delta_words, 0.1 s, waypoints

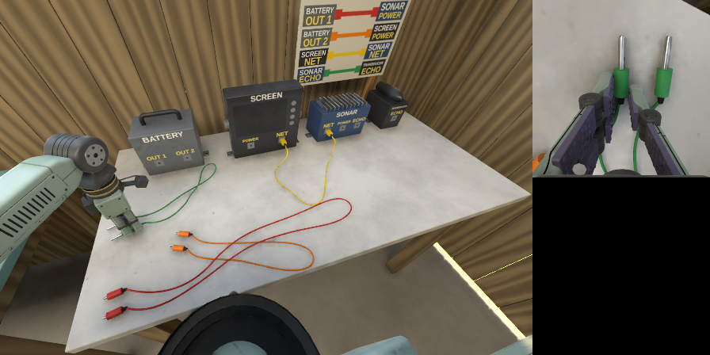R -367 498 294, -5 100 -4, -65 0 76, 14. Base. Head -17 47. Camera 1321, 0 73 69, 100 0 0

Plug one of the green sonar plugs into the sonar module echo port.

R up 25 tipaway 0 close 14 B500500500 E504499
